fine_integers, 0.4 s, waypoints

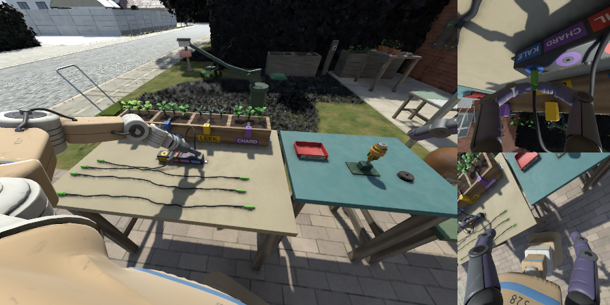R 359 -177 1218, 37 24 -90, -13 -94 -31, 126, tips 0 -74 146, 0 74 147. L 504 443 865, 64 -14 -76, 16 99 -5, 8, tips 0 13 130, 0 -11 130. Base. Head 29 42. Camera 95 42 1359, 65 35 -67, 48 -88 0
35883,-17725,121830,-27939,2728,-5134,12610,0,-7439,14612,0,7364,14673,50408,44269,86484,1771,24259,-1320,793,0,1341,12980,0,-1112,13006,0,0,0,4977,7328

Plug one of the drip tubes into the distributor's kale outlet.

35885,-17822,121814,-27937,2737,-5119,12610,0,-7436,14613,0,7360,14675,50334,44198,85642,1770,24265,-1352,0,0,-878,11177,0,2171,10054,7,-8,0,4975,7328
